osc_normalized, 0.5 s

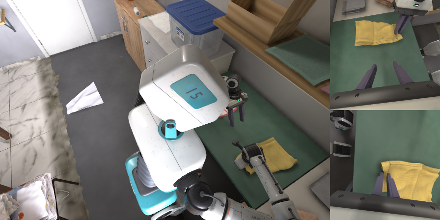R 424 -179 456, 24 1 -97, 97 4 24, 13. L 511 27 540, 2 -47 -88, -100 -4 0, 62. Base. Camera -81 -307 1452, 23 54 -81, 90 -44 -4

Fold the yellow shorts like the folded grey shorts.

[0.017, 0.002, 0.000, 0.008, -0.181, 0.003, 0.92, 0.000, 0.000, 0.000, 0.000, 0.000, 0.000, 0.04, 0.000, 0.000, 0.000]
